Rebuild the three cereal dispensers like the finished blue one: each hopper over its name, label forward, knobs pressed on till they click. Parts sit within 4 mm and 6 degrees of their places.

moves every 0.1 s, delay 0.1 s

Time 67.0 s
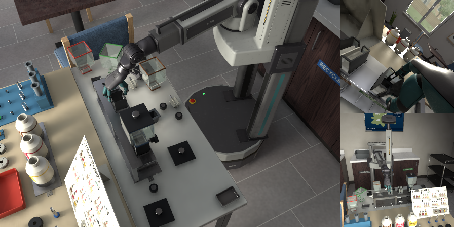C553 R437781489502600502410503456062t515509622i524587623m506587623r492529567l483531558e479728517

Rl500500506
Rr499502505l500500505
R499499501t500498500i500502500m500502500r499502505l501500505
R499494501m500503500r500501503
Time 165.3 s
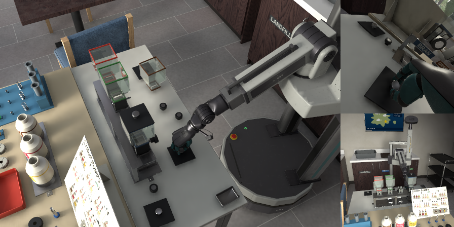C553 R511820440501600500408500462019t515531622i524565623m506565622r492530573l484531564e555760463

R499498501t502517494i498489497m499493497r500499496l500499496
R497487502t502516494i498490497r500499496
R494473504r500499496l500500498
R487460510t502517494r500499496l501501498
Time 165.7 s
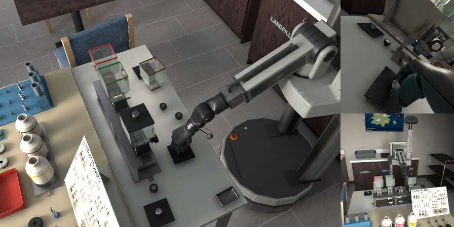C553 R510815440501600500408500462019t515530622i524565623m506565622r492529568l483530559e554755464

R482453517500499500500t503521492i498487497m500491497r500500496
R480449521t503526488i498484496m500489495l500501499
R481448523t504530486i497482495m500487494r500500497
R483448524500499500500i497481495m500486494r500500497
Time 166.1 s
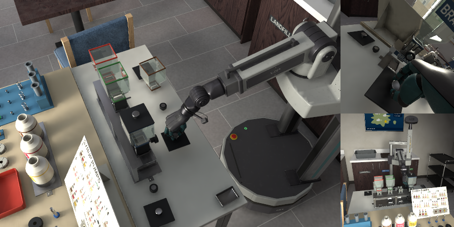C553 R502793448501600500408500461018t515531621i524565623m506565622r492529565l483531557e548738471

R485448525t504528487i497482495m500487495
R485447525t504527488i498483495m500488495
R486447525499499499500t503524490i498484496m500489496
R485448525t503521491i498487496m500491496
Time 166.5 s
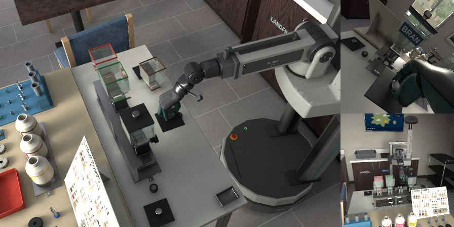C553 R497773457501600500408500460018t515531621i524565623m506565622r492529564l483531556e545724477

R484449525t502519493m499492497
R483449524t502518493i498488497m499493497
R481449525500499500500
R477450524t502520492i498487497m500491497
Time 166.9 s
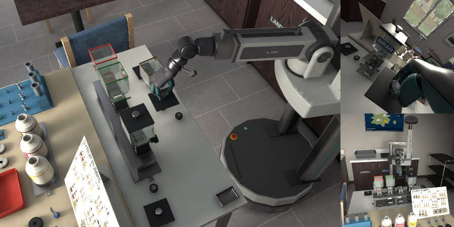C553 R489748469501600499409501459019t515531621i524565623m506565622r492529564l483531556e536701488

R473452524t503522491i498485496m500490496
R468455523t503523491i498484496m500489496
R464458521500499500500
R458463519
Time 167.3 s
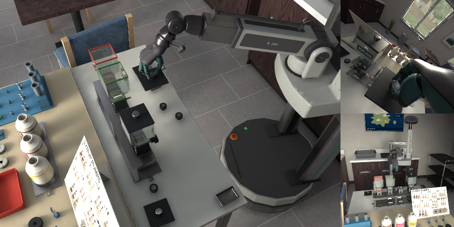C553 R478731477501600499409501458019t515531621i524565623m506565622r492529564l483531556e527688494

R452470518500499500500t503522491i497485496m500490496
R447480514
R444490511t503521491i497487496m500491496
R445503508500500500500t503520492
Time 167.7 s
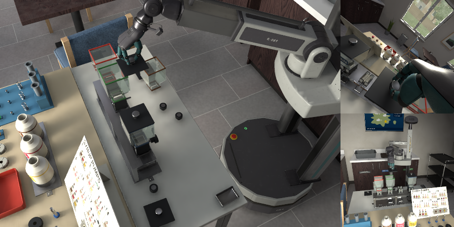C553 R454719485502600499410501457019t515531621i524565623m506565622r492529564l483531556e500675502

R450513505
R466521502t503523491i498485496m500490496
R483524500499499501500t503526489i498483496m499489496
R494516500t503527488i498483495m499488495
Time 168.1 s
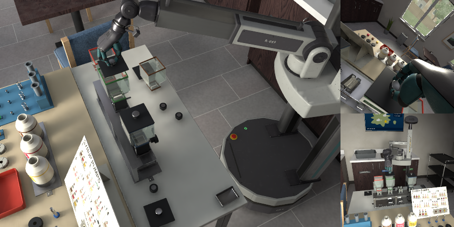C553 R439727486503600498410502456019t515531621i524565623m506565622r492529564l483531556e485681503

Rt503526488
Rt503524490i498484496m500489496
R501500500
hold
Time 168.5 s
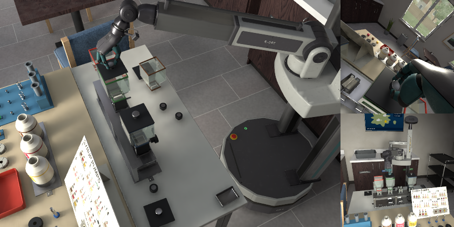C553 R438728486502600498410501456018t514531621i524565623m506565622r492529564l483531556e485682503

Rt503521491i497486496m500491496
R499503500501501500500t503518493i497488497m500493497
R499508500t503516494i498489497
R499512499
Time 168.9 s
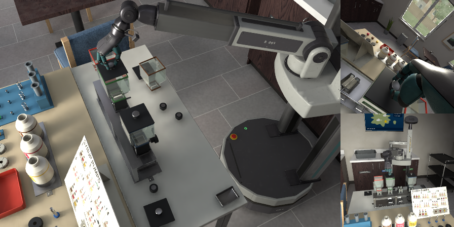C553 R438729486502600499410501456019t514531621i524565623m506565622r492529564l483531556e485683503

R499512499500500499500t502518494i498488497
R500508500t502521492i498486496m500492497
R500504501t503524490i497485496m500490496
hold
